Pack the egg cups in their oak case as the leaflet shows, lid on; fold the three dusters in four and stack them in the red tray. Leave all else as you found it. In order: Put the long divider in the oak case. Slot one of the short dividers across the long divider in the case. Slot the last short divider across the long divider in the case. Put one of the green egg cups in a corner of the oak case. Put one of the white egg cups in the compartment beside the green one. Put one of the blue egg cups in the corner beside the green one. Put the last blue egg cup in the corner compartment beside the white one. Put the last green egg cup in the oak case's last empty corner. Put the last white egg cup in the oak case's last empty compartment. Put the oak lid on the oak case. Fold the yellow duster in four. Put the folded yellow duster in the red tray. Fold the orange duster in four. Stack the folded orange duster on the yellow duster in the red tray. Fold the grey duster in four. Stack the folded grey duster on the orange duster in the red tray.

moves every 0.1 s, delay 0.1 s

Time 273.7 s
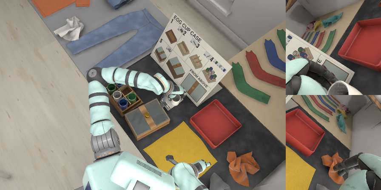C564 R559757289500600500591500542081t513490603i518589604m503590605e572683220 L541766376501600500404501472039t513489605i518437605m503438605e448741384

L465498520500508501500
L464498519500509501500
L464498518500509501500
L464498518501509501500
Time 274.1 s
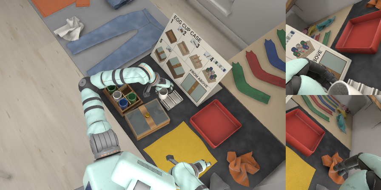C564 R559757290500600500591500542081t513490603i518589604m503590605e572683220 L528766383501600500401501484039t513489605i518437605m503438605e440753381

L464498516501509501500t502485498i499510498
L463499514500508501500
L463500512500508501500
L462501510500508501500
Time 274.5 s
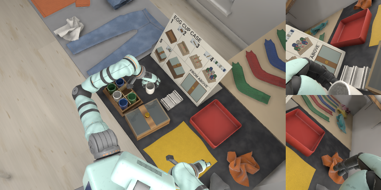C564 R559757290500600500591500542081t513490603i518589604m503590605e572683220 L512766390501600500400501497039t513489605i518437605m503438605e431762375

L461501509500508501500e485511487
L460501508500509501500
L459503508500509501500
L459505508500508501500
